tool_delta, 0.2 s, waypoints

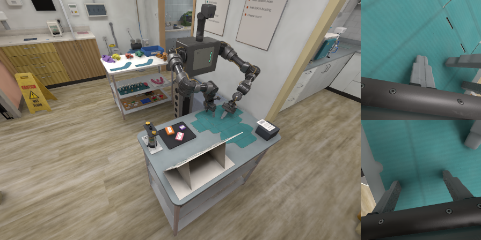R 296 821 1034, 20 98 8, 55 -5 -83, 80. L 392 821 983, -47 83 -31, -86 -36 36, 0. Base. Camera 1659, 3 66 75, 100 -4 0

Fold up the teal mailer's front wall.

R499502504498500500499 L499496502501500500501 B500500500
